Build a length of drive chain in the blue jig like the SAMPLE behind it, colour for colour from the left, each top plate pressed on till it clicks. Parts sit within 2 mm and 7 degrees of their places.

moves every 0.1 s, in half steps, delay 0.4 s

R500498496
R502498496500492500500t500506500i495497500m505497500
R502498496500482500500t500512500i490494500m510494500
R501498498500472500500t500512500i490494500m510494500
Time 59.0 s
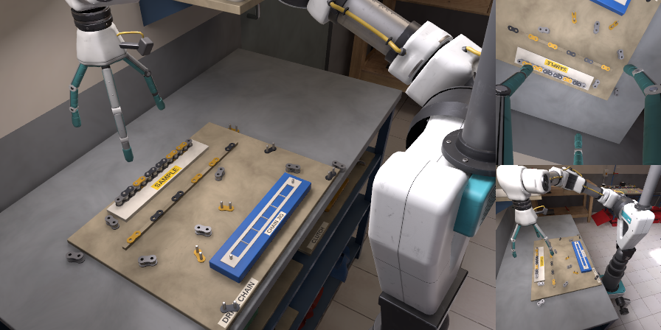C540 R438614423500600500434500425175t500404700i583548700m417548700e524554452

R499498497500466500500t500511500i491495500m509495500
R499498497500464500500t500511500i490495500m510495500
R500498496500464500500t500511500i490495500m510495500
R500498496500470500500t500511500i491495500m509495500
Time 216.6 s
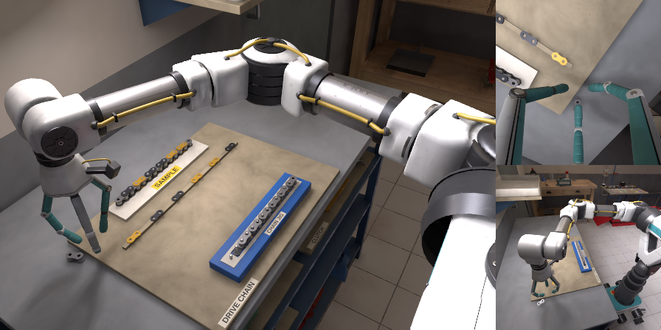C540 R421653386501600500454500411041t500473700i523513700m477514699e508584418

hold
R494504498
hold
R499498497500498500500
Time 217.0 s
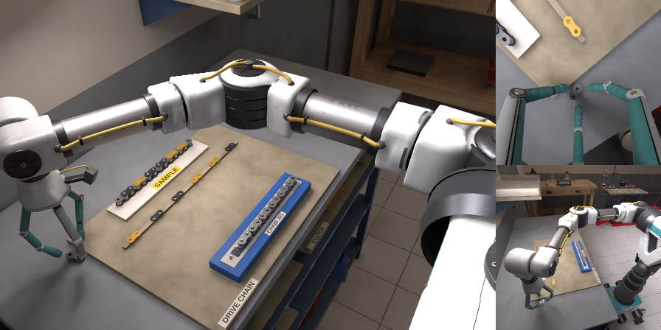C540 R410661386501600500478500402041t500473700i523513700m477514699e500588407

Re496494492
hold
hold
hold
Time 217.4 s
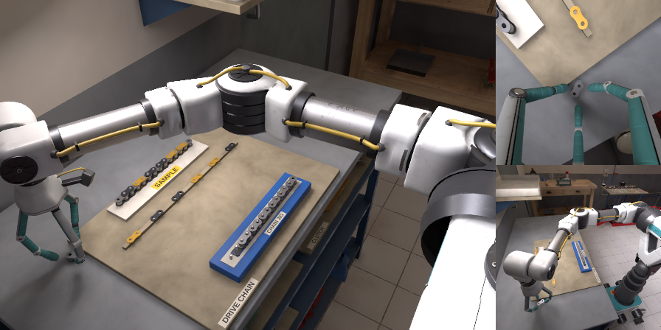C540 R408662386500600500483500402041t500473700i523513700m477514699e499590405

hold
R504508498t500505500i495497500m504498500
R506518499502500501500
R506526499t500505500m504498500
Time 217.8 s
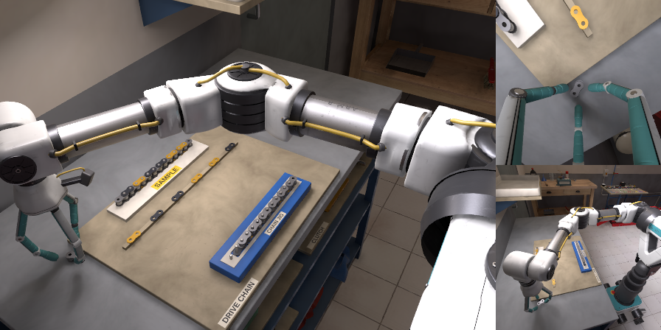C540 R408662386500600500483500401041t500473700i523513700m477514699e499589405

R506526499t500505500i495497500m504498500
R504520498t500505500i495497500m504498500
R504516498t500504500m504498500
Rt500503501i495497500m504497501
Rt500498501i499500500m503497500
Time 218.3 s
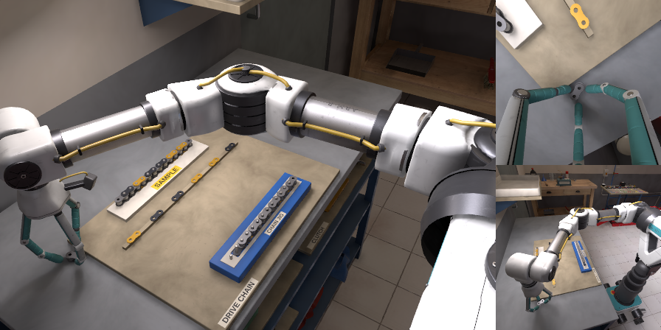C540 R409665386500600500483500401030t500479699i518511700m481511699e499590405

Rt500499500i497498499m501498499
Rt500504499i493494497m506496497
Rt500504499
hold
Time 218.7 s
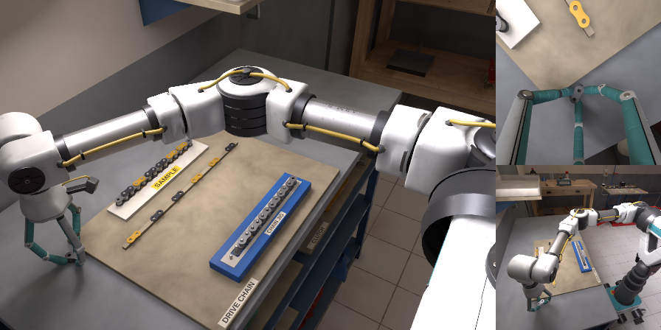C540 R409667386500600501483501401020t500486699i514509700m485509700e500591406

hold
R502492497
R504476498500502500500
R509448497500508500500
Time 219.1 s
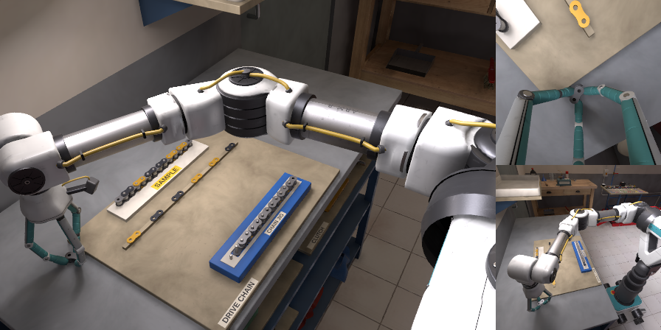C540 R409667386500600501483501401018t500486699i513508699m486509699e500591406

R519422496500518500500t500503499i497496498m502498499
R536416493500530500500e520456528
R551426494500540500500t500504499i498496499e529462542
R565450494500548500500m501497500e537472552
R571472493498552499500e545484555
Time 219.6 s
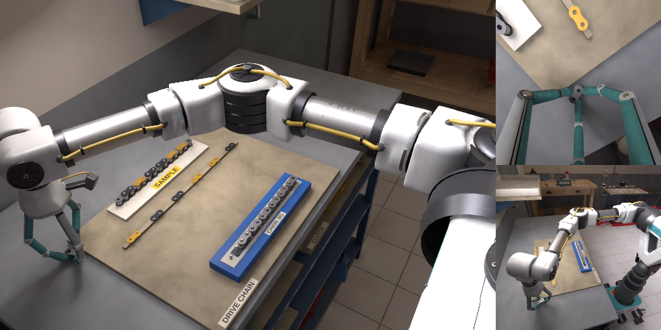C540 R410663386500600501481501402017t500485699i513508699m487509699e500590406

R575486493498552499500
R576492492498552499500
R576496492498552499500
R576498492498552499500
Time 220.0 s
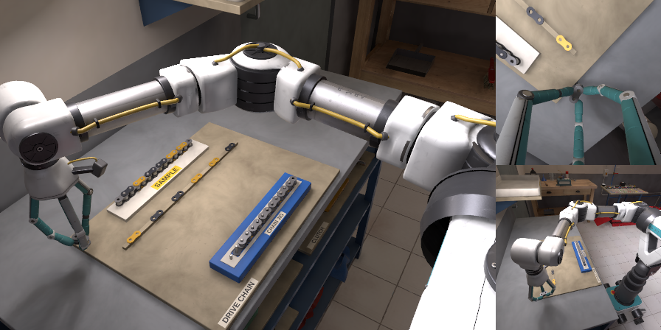C540 R417652385499600501460501408018t500485699i513508699m486508699e505584413

R576498492500552500500
R576498492501552498500
R574498491501552498500
R573498492499554497500e545494536
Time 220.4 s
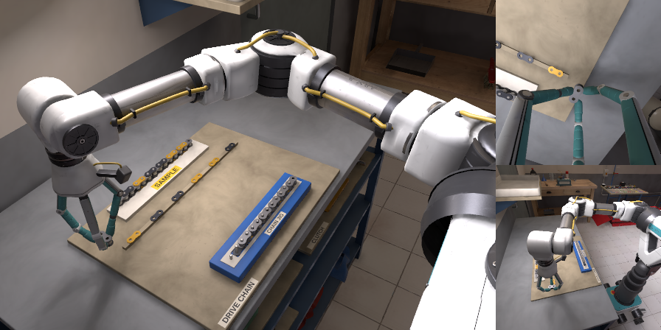C540 R429651385499600500436500423018t500485699i513508699m486508699e512582422

R575498493498554499500e548490536
R575498493498554499500e550494537
R576498492498552499500e549496534
R576498492500552500500
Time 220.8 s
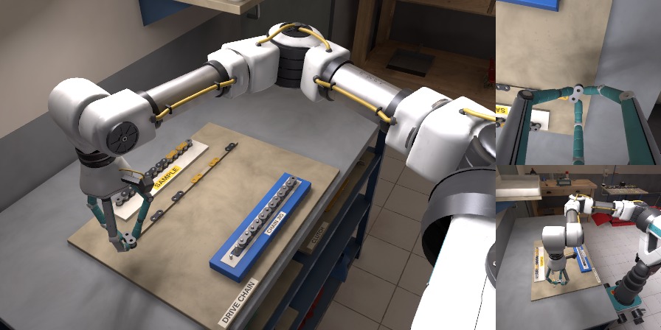C540 R440651384499600501419500441018t500485699i513508699m486508699e520582429

R575498493500552500500
R576498492501552498500
R576498492499552497500t500505498m501497499
R574498491499552497500
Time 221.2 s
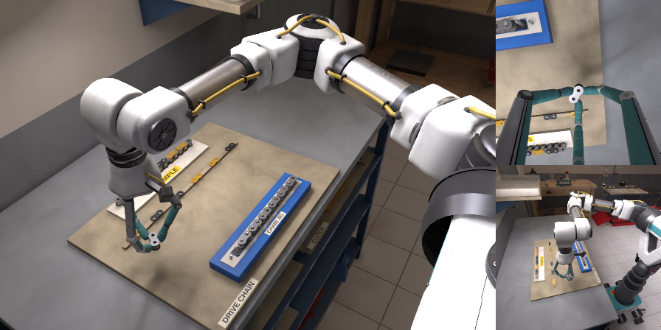C540 R453652383500600500404500471018t500485699i513508699m486508699e528581434

R573498492498552499500
R575498493500552500500
R575498493500552500500
R576498492500552500500e555494523
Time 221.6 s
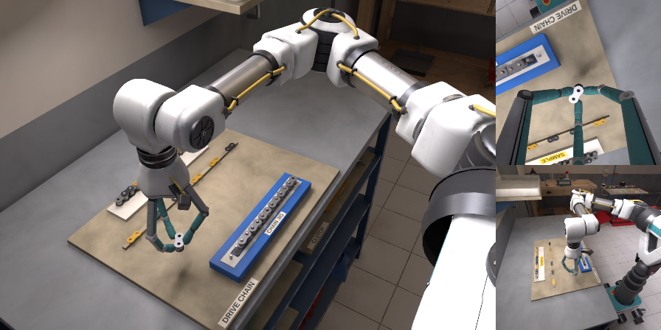C540 R465652382500600500400500499018t500485699i513508699m486508699e535580439

R573498492498554499500e552492519
R569500492499552497500
R555500494501544498500
R541504494501536498500
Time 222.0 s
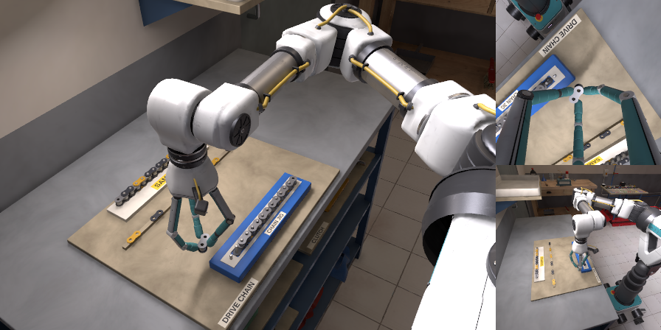C540 R477651382500600500404500528018t500485699i513508699m486508699e543580443

R525502495
hold
hold
hold
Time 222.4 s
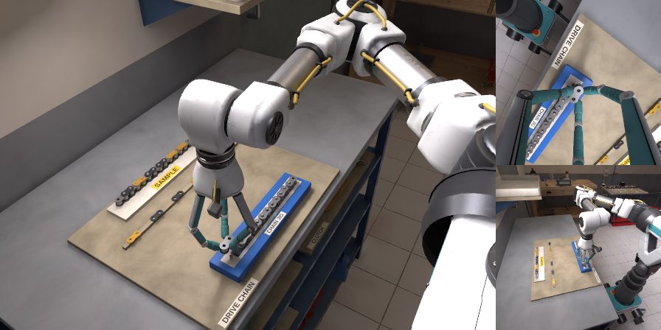C540 R487652381500600500415500552018t500485699i513508699m486508699e550579446

hold
R501500496
R499502494499498497500
R499506494
R499510497
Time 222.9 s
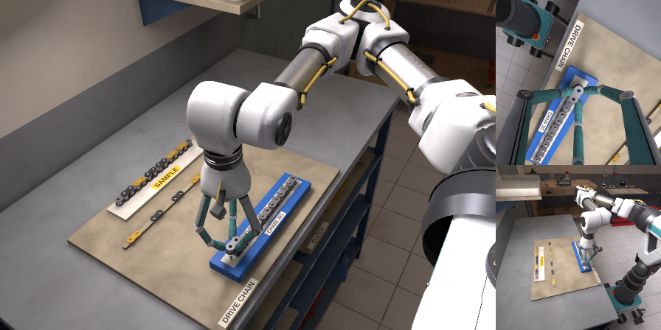C540 R489652381500600500419500558018t500485699i513508699m486508699e552579446

R499516497
R501520498
R499522497
R499520497
hold
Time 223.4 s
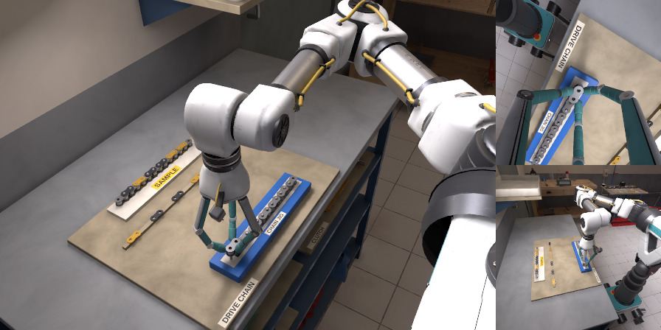C540 R489653380502600500418501558018t500485699i513508699m486508699e551579446

hold
hold
hold
Rt500503499i498497499
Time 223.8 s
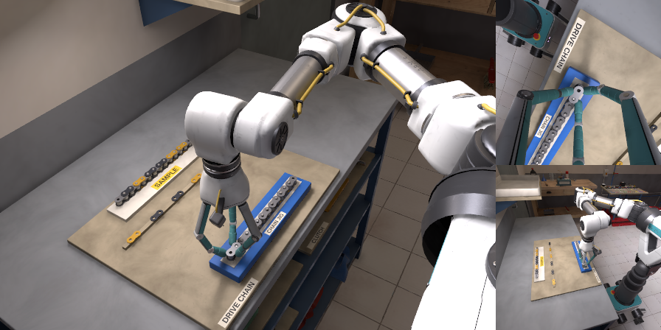C540 R489657381502600500418502558018t500485699i513508699m486508699e551581446

Rt500501500i499499500m500499500
Rt500499500i501500500m499500500
Rt500499500i501501500m499501500
Rt500498500i502501500m498501500
Rt500498500i503501500m497502500
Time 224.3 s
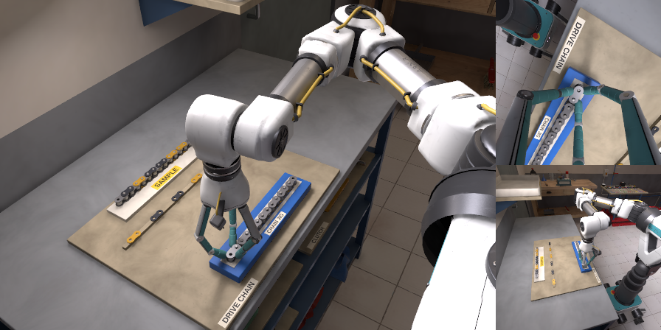C540 R489658380502600500418502558018t500485699i513508699m486508699e551582446

Rt500496500i505503500m496502500
Rt500496500
Rm498501500
Rt500498500
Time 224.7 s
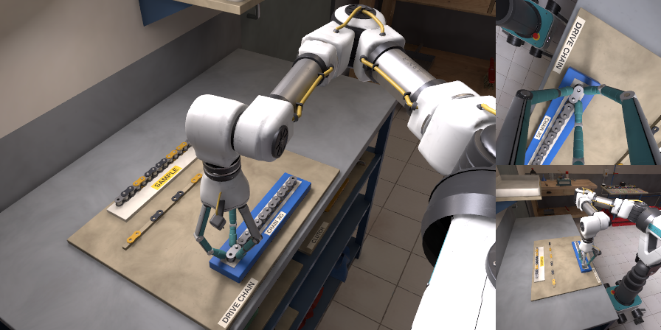C540 R489658380502600500418502558021t500483699i514509700m485509699e551582446

Ri501500500
R501488498
R501476498
R498468499
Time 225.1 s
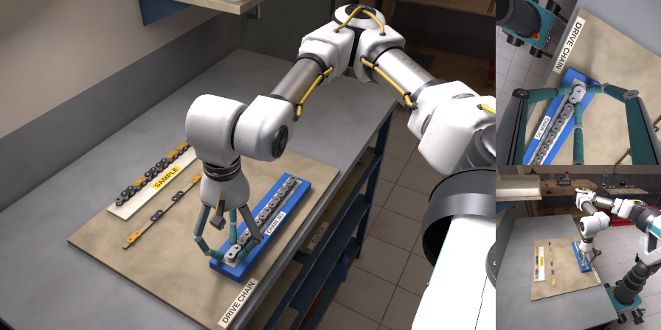C540 R489658380502600500418502558031t500478699i519512700m481511699e551582446

R492468502
R474476516
R452486535
R428492552500498500500e488502496
R410496564e480504494
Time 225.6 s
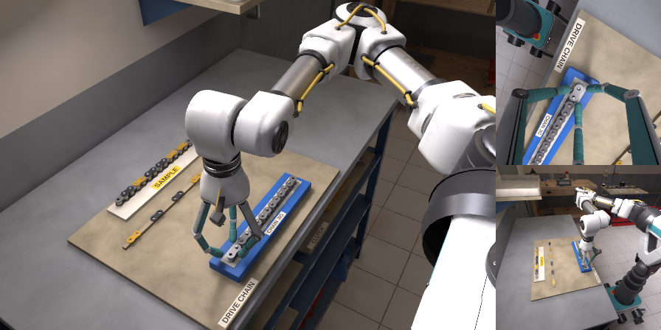C540 R489655381502600500418502558032t500477699i520512700m481511699e551581446

R400498572e471504490
R396498574e467502487
R396498577
R396500577
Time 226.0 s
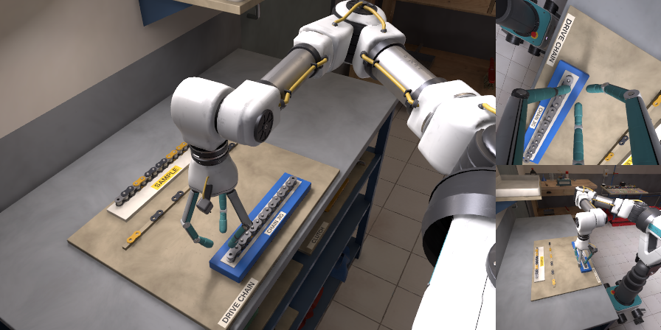C540 R483652385502600499418502557032t500477699i520512700m481511699e550580446

R397510575502498504500
R402520571
R421524558
R443522541
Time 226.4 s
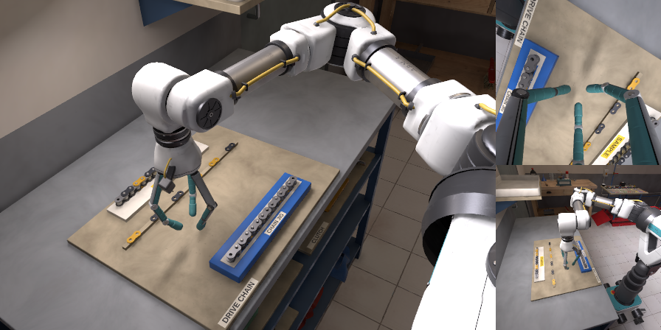C540 R469652395502600499418502557032t500477699i520512700m481511699e544580443

R468514522
hold
hold
R498498499
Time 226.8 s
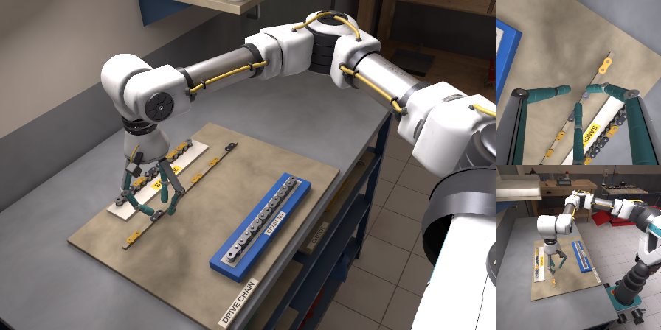C540 R451655409501600499417502556032t500477699i520512700m481511699e537583440

hold
hold
R501510498t500501501i497498500m502499500
R501520496t500504501i495497500m504498500
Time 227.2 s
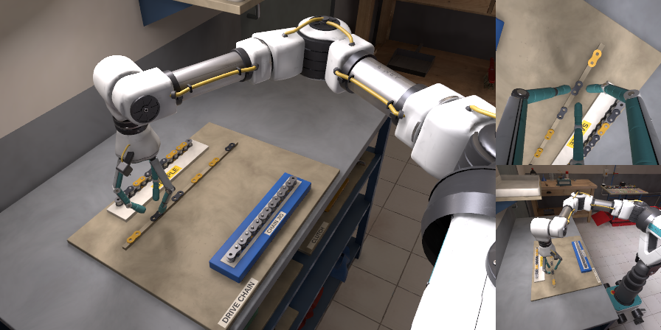C540 R447657412501600500417501556032t500477699i520512700m481511699e534584439

R502526497e503508502
R499526497502498501500t500506500i495497500m504498500
R501520498t500506500i495497500m504498500
R499512497t500506500i495497500m504498500
R501506498500500500500t500506500i495497500m504498500
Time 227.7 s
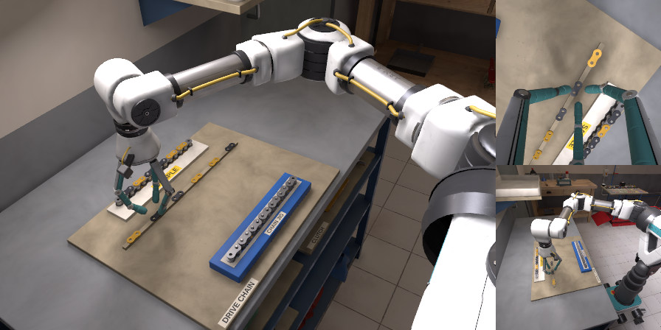C540 R446659412500600500417501556026t500480700i516509700m483510699e534585439

Rt500506500i495497500m504498500
Rt500506500i495497500m504498501
Rt500507499i499499499m504498500
Rt500507499m504497500
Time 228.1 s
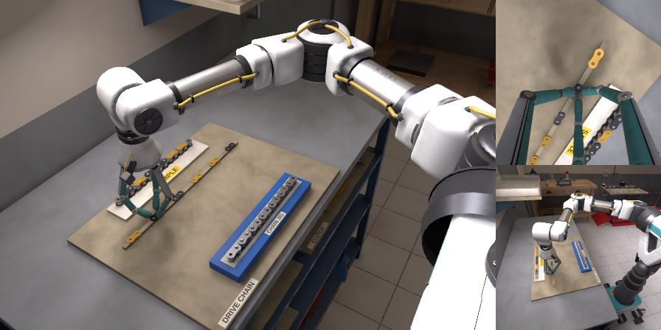C540 R446662412500600500417500555014t500487700i511506700m488507699e534586439

Rt500505498i494496497m504497498
Rt500506497i492494497m506495497
hold
R502500497
